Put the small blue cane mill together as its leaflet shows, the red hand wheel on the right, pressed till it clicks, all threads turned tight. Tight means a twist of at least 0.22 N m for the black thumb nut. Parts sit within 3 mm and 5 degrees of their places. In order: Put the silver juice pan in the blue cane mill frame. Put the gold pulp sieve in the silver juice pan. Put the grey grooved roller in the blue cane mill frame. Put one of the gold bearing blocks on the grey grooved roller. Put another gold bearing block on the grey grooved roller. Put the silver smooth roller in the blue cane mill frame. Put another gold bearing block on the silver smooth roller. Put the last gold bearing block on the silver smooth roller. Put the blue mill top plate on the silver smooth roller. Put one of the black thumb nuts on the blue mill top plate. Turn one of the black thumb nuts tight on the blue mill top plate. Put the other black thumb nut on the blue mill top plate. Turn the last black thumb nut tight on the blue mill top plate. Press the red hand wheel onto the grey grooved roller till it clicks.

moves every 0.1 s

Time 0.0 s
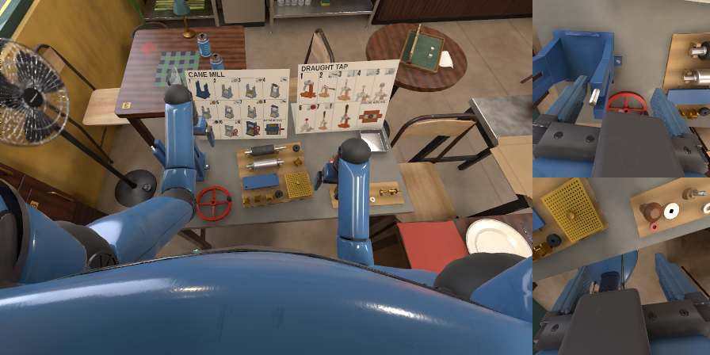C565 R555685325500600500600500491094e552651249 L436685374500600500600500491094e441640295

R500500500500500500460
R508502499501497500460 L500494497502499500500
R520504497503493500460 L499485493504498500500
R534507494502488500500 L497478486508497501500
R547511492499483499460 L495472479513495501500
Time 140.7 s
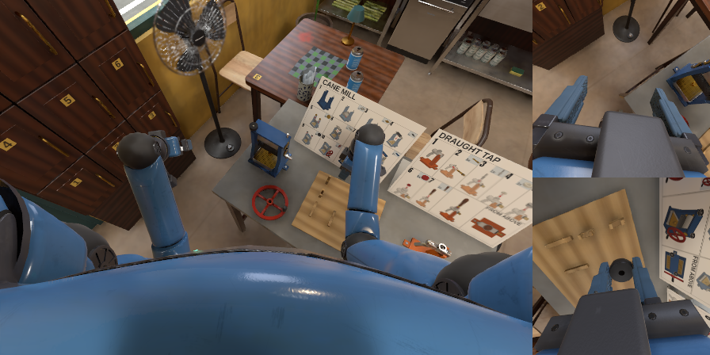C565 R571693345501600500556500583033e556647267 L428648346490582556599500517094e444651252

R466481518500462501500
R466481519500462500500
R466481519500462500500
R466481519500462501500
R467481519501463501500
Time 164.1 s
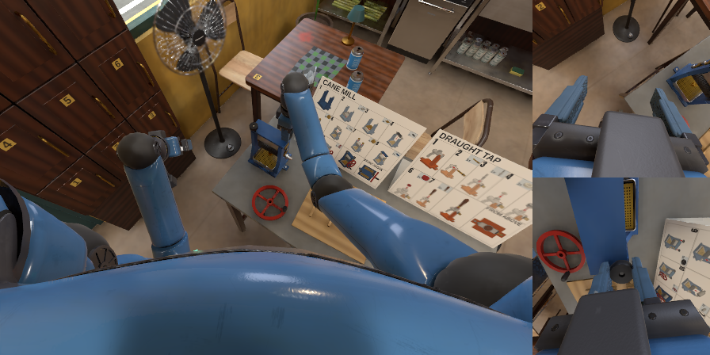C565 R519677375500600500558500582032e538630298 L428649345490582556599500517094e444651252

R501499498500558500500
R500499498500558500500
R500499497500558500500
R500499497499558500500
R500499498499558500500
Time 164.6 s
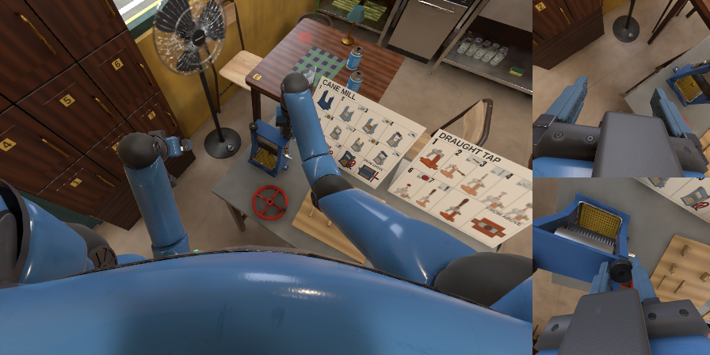C565 R519677375500600500599500484031e538630298 L428648346490582556599500517094e444651252

R500499498500558500500
R500499498500558500500
R500499498500558500500
R500499498500558500500
R500499498500558500500
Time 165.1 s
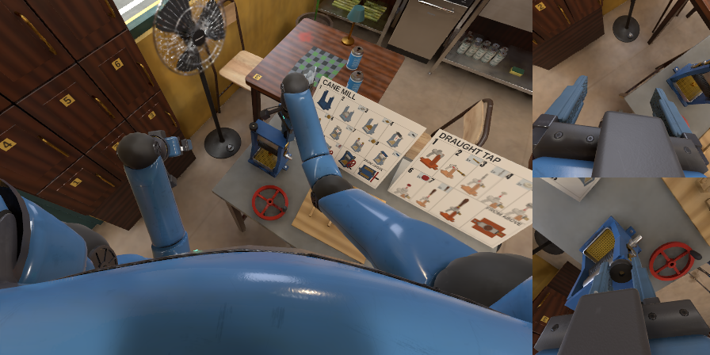C565 R520677375500600500539500408031e538630297 L428649346490582556599500517094e444651252

R500499498500558500500
R499499498500558500500
R499499498500558500500
R500499498500554500510
R500499498500533500509
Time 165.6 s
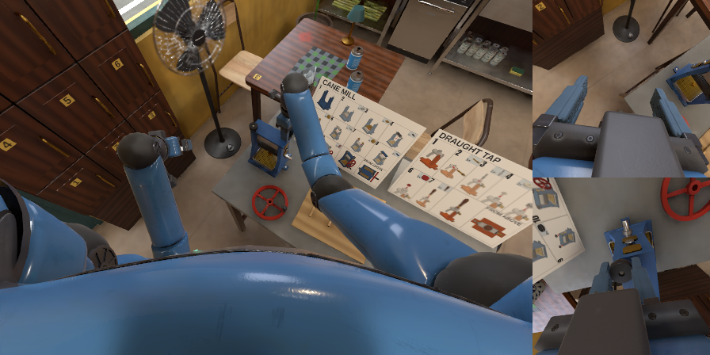C565 R519677375500600500436500423031e538630298 L428648346490582556599500517094e444651252

R500499498500512500500
hold
hold
hold
R500499500500495500500
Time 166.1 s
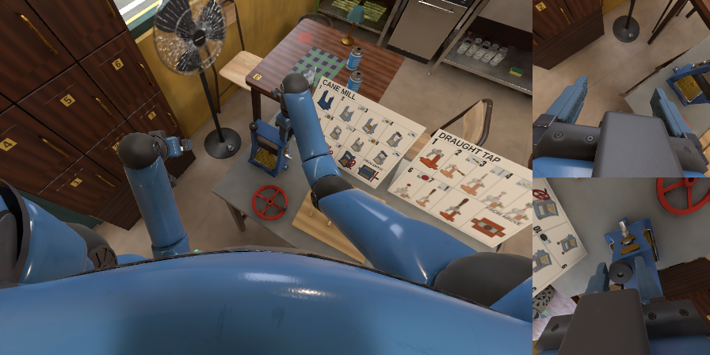C565 R520677375500600500429500430040e538630298 L428648346490582556599500517094e444651252

R500500501500475500500
R500500501500453500500
R500499500500444500500
R500499499500443500500
R500500499500442500500
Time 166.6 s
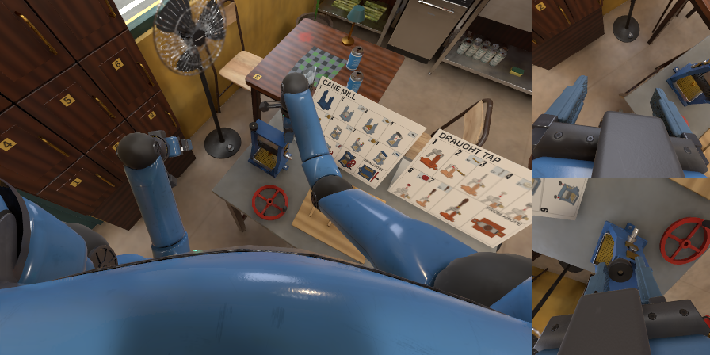C565 R519677375500600500513500401040e538630298 L428648346490582556599500517094e444651252

R500500500500442500500
R500500500500442500500
R500500500500443500500
R500500500499443500500
R500499500499442500500
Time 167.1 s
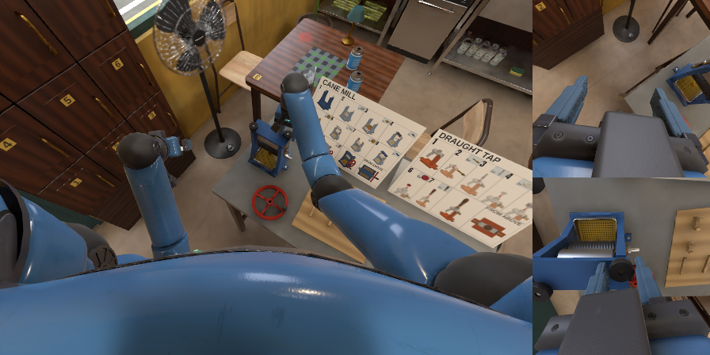C565 R519677375500600500595500468040e538630298 L428648346490582556599500517094e444651252

R500499500500442500500
R500500499500443500500
R500500499500443500500
R500500500500442500500
R500500500500442500500
